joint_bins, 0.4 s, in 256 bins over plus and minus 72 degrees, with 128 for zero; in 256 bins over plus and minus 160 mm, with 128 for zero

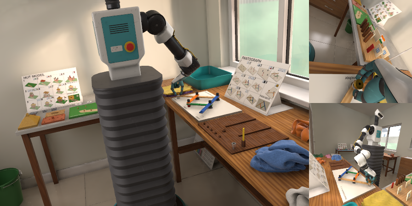R joints 13 36 74 70 -77 -74, 427 -399 60, 0 -1 -100, 50 87 0, 23, tips 15 27 125, 24 65 126, 6 65 126, -10 41 66, -22 39 59. Torso joints 443. Base. Camera -1266 114 634, 92 -18 -34, -24 -96 -12

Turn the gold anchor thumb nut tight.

130 128 126 128 125 124 13 129 135 126 128 125 127 128 126 127 128 128 128 128 127 127 128 128 128 128
